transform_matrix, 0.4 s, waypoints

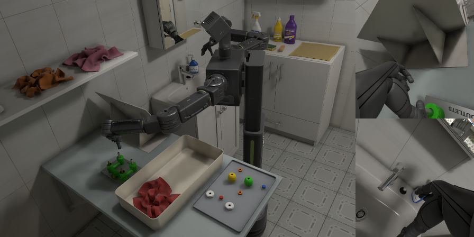R 273 -536 207, 0 0 -100, 90 -43 0, 81, tips 13 -10 103, 18 89 104, 3 90 105, -11 90 102, -24 88 86. L 532 430 115, 0 0 -100, -42 91 0, 25, tips 14 -12 91, 14 -64 91, 6 -36 62, -8 -34 55, -18 -33 50. Base. Camera -204 1449 1038, 30 -78 -55, -95 -29 -11
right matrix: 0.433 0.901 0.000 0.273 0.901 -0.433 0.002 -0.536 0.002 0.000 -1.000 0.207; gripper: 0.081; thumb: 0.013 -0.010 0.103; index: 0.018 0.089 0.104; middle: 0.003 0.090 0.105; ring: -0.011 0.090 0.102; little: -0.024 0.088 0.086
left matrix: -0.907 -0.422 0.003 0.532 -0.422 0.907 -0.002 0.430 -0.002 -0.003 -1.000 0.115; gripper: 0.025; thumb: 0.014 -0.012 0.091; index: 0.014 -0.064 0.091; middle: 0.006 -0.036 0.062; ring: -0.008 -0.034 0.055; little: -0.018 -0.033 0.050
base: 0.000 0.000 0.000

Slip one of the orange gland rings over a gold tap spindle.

right matrix: 0.433 0.901 0.002 0.273 0.901 -0.433 0.002 -0.536 0.002 0.001 -1.000 0.207
left matrix: -0.906 -0.423 0.000 0.531 -0.423 0.906 -0.006 0.425 0.002 -0.005 -1.000 0.118; gripper: 0.018; thumb: 0.014 -0.018 0.090; index: 0.014 -0.059 0.091; middle: 0.006 -0.036 0.063
